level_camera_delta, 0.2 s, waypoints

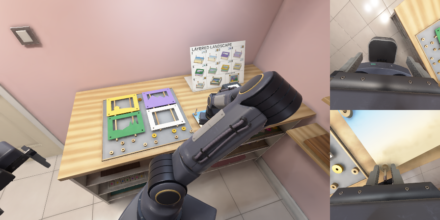R 229 661 450, 0 100 0, 99 0 -13, 28. L -362 400 105, 0 100 0, 43 0 90, 110. Base. Head -64 48. Camera 692, 0 74 67, 100 0 0

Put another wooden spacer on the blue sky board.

R500491500 L500500500500500500500 E501500
